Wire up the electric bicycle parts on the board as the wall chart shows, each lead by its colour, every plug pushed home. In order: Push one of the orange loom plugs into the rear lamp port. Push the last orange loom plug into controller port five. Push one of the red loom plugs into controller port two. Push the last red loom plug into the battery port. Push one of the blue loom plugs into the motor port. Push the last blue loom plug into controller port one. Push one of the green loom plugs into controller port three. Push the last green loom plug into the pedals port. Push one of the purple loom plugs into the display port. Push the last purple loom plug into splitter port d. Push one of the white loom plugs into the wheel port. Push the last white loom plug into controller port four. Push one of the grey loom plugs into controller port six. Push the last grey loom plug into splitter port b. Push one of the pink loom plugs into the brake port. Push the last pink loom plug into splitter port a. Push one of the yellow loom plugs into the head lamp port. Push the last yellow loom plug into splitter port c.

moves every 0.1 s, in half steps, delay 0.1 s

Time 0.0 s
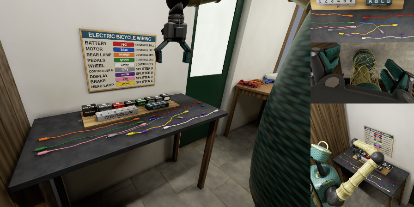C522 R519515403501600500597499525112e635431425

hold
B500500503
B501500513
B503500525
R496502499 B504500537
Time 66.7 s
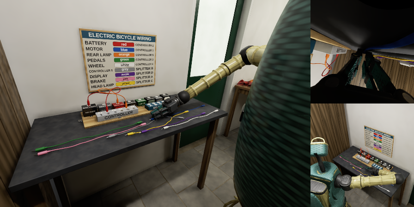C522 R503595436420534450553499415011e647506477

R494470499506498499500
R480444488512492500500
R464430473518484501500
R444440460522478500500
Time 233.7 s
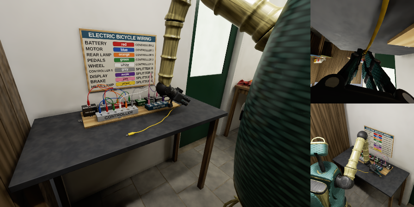C522 R554580467570552549454481587011e532434422

R488478512505524531500
R486484512503524531500
R483488513503524531500e564470528
R483492513505524529500e560476527
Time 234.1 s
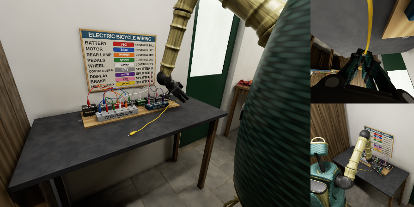C522 R552576469565566538476470592011e545425426

R485494514505524529500
R487494516505522529500
R489494516503522531500
R491494517503524531500
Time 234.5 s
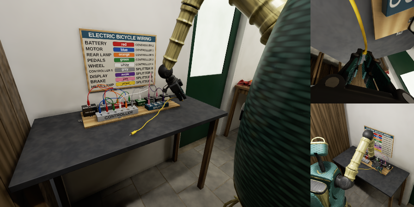C522 R549575473555578531500464593011e557420431

R491496517505524531500
R491496519505524531500
R493496517505524529500e558488518
R493496517505524531500
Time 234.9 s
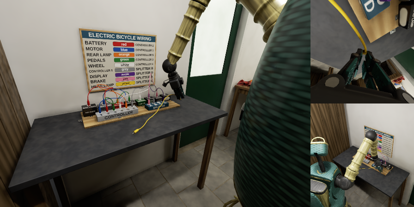C522 R547574476541588524525464590011e568416434

R495498517505524531500
R495498519505522531500
R495498517503522529500
R495498517503524529500
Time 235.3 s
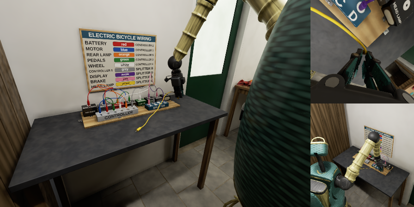C522 R546574480524595522547469582011e580414437

R497500518505524531500
R495502515505524531500
R495500515505524529500e519492497
R497500516505524529500
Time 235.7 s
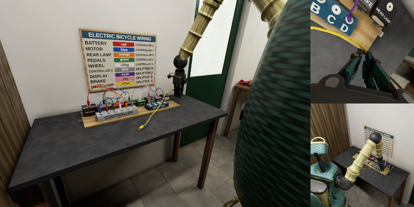C522 R545574484506597522567480571011e587412438

R497502516505522531500
R495502519505522531500
R488502524503522529500
R471504548502518521500
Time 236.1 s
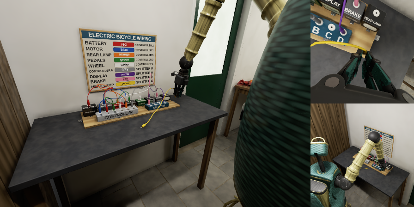C522 R544575488488596526581494558011e585411436

R456504575502510511500
R449504591501504504500
R450502589e555556567
R456500574502500502500e539550554
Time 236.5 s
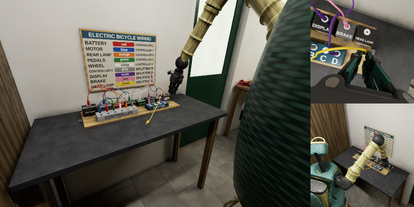C522 R534576504483595527585500552011e590418444

R461496558e522540538
R473496540e510528524
R483498525e504518513
R494498513e501508506
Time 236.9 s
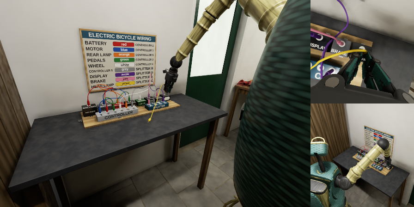C522 R527576516483595528585500552011e597428454

Re500502502
R498498498
hold
hold
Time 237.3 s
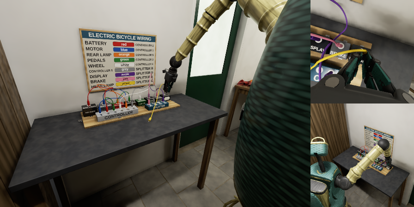C522 R527576517482594528585500552011e597428455

hold
hold
R498500498502500500500
R495502495504500501500
R493502495504500501500
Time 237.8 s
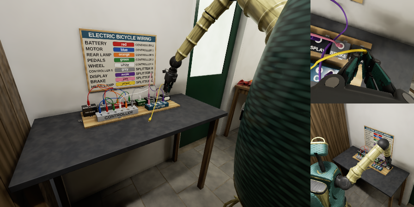C522 R526576517482594529585500552011e596428454

R493502495506500501500
R495504495
R497508495
R500510498
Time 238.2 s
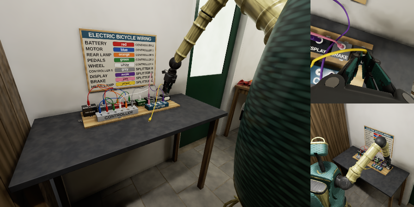C522 R525577516482593532585499552011e588426451

R502512500
R500512500
R498512498
R498514498
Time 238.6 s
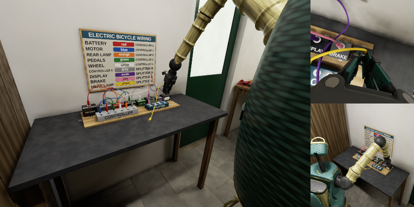C522 R525579516481593532585499552011e586427451

R498516498
R498516498
R498520498
R498524500498500498500
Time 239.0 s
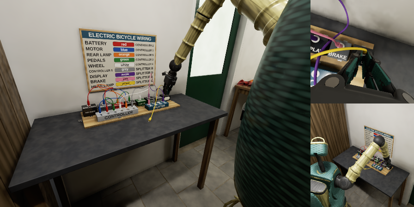C522 R525580516481593533585499552011e582427450

R498526500
R498500500498500500500
hold
hold
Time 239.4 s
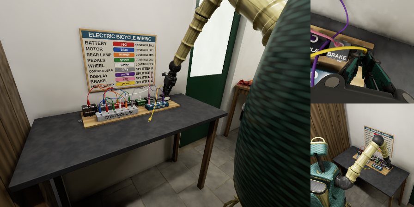C522 R525581516482593533585498552011e579427449

hold
hold
hold
R498498498498500500500
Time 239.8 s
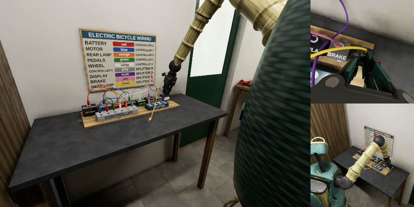C522 R525581516482593533586499552011e581427450

R498496498
hold
hold
R498496498500500500510
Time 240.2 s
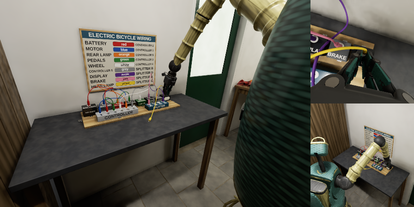C522 R525581516482593532586499552011e583428451

hold
hold
hold
R501492496
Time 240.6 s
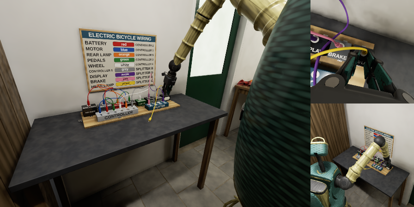C522 R525581516482593532586499552021e583428451

R504478491
R509454483498500500500
R513428474496502499500
R518410469488504498500
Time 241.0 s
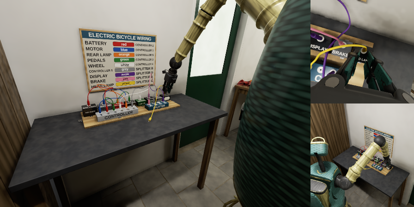C522 R526574514482593531586499552021e587424449

R519404463478510496500e643484507
R526408454470514495500
R532416445465514494500
R537432431463514493500
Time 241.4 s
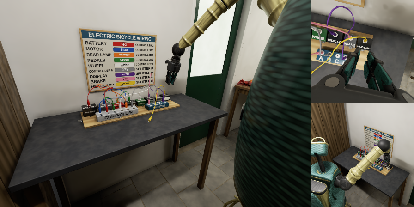C522 R531555505486598517590505544021e613419448

R542448422465514494500e586506497
R543470416465516494500
R540490412462516495500
R522506409463514493508
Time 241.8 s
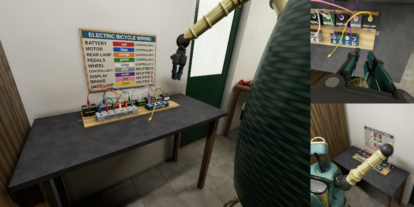C522 R540546488490599493594512532021e631419447

R500516409463514493500e511524518
R475526410463516493500e488534530
R455532421465516494500e468542541
R442536429465516494500
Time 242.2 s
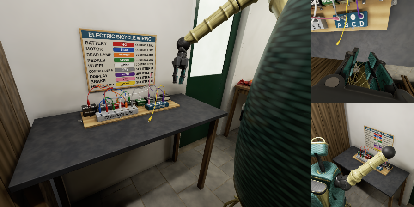C522 R538549469492595469597514517029e634423450

R434540437464516496500
R430540439464516496500
R429540443464516496500e443568549
R429542443464516496500
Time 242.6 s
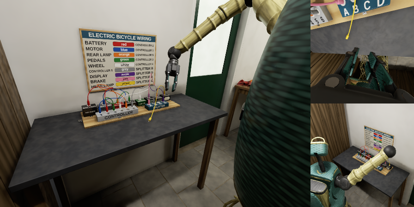C522 R524558456491584447599512503029e622433459

R431544443464516498500
R431546445464516498500
R433550445464518496500
R438558450464518496500
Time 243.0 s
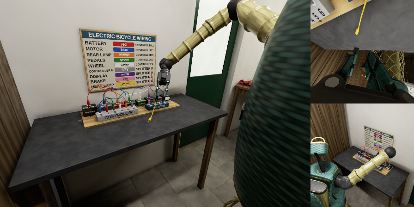C522 R509567444487568428599508489029e609447468

R445568458466516498500e455598535
R459572470472514499500e466596531
R477570484480512498500e476578522
R489556492488508498500e485560516
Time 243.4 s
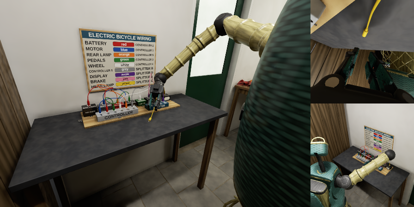C522 R499581436481552416598501478029e597466474

R497540495e492536509
R500524498498502502500e495522505
R500510500
hold
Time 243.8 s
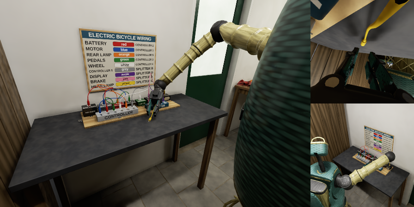C522 R498589435479548415597500476029e595475476

hold
hold
hold
R494512501502502498489
R489524504
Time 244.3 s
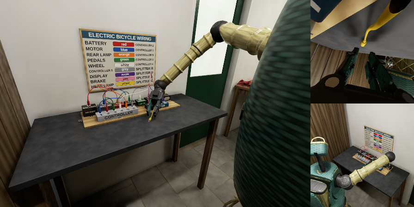C522 R498589435479548415597500476029e595475476

R491526503
R498522500
R500516500
R500512500
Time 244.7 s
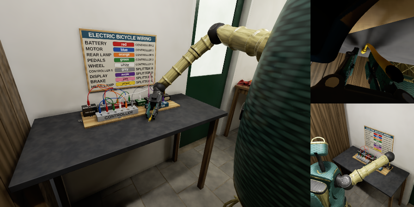C522 R497595436478549415597500475026e591478477

hold
hold
R500504500498500500481
hold
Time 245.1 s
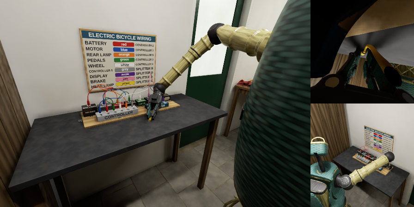C522 R497595436478550416597500475015e591478477

hold
hold
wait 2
R498488500498498502500
R500470500500498502500
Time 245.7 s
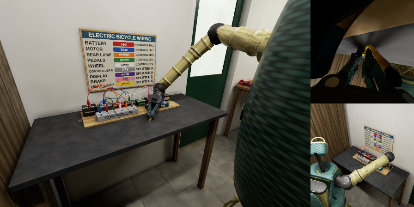C522 R497595436478550416597500474011e591478477

R505450505510494502500
R513438508522492504500
R518442513530488505500
R523458520534486504500e518424477
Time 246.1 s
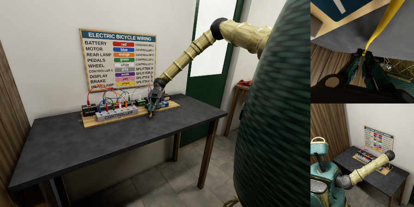C522 R499584438480557420598505479011e596464474

R526472525536486504500
R528478527536486504500
R530482526536486504500
R530486524536484504500
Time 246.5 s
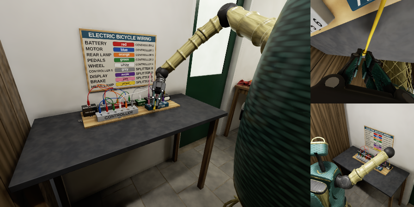C522 R505579444484575436599513491011e600450468

R530490524536484504500
R530494524536486504500
R532496524536486504500
R532496524536486504500
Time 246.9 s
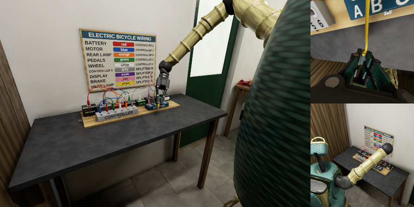C522 R511577448487587453599517503011e600440463

R530496526538486505500
R528498525538486505500
R528500525536486504500
R526502527536488504500
